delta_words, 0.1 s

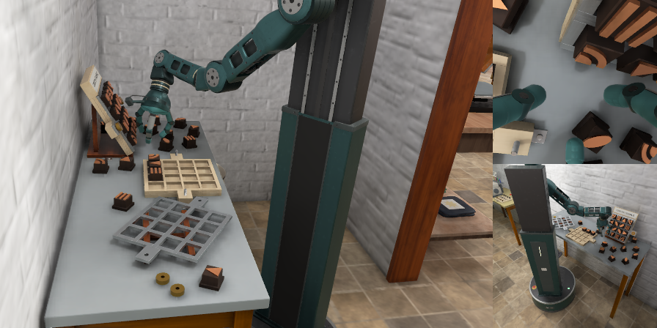R -270 555 1427, -17 98 12, 1 -12 99, 61, tips 0 -39 152, 34 19 152, -34 19 152. Base. Camera 637, 4 41 91, 100 -9 0

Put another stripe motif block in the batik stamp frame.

R right 3 up 2 away 21 tipaway 2 ccw 5 tipright 1 close 1t500500500i500500500m500500500 B500500500
